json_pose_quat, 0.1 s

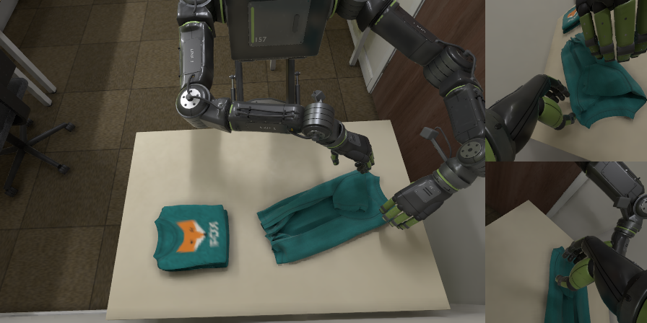R 459 173 93, 11 6 -99, 2 100 6, 40, tips 15 19 125, 21 74 125, 4 74 126, -13 75 122, -28 76 109. L 591 275 73, 5 -1 -100, -46 89 -3, 37, tips 15 -21 124, 21 -73 125, 4 -73 125, -13 -74 122, -28 -76 110. Base. Camera 780 -94 780, -44 -3 -90, 3 100 -4
{"right": {"position": [0.459, 0.173, 0.093], "rotation": [0.057, 0.010, 0.998, 0.032], "gripper": 0.040, "thumb": [0.015, 0.019, 0.125], "index": [0.021, 0.074, 0.125], "middle": [0.004, 0.074, 0.126], "ring": [-0.013, 0.075, 0.122], "little": [-0.028, 0.076, 0.109]}, "left": {"position": [0.591, 0.275, 0.073], "rotation": [0.023, -0.235, 0.972, -0.010], "gripper": 0.037, "thumb": [0.015, -0.021, 0.124], "index": [0.021, -0.073, 0.125], "middle": [0.004, -0.073, 0.125], "ring": [-0.013, -0.074, 0.122], "little": [-0.028, -0.076, 0.110]}, "base": [0.000, 0.000, 0.000]}

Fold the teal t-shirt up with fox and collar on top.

{"right": {"position": [0.462, 0.202, 0.086], "rotation": [0.051, -0.004, 0.998, 0.023], "index": [0.021, 0.075, 0.125], "middle": [0.004, 0.074, 0.125]}, "left": {"position": [0.592, 0.276, 0.068], "rotation": [0.020, -0.210, 0.977, -0.019], "ring": [-0.013, -0.073, 0.122]}}
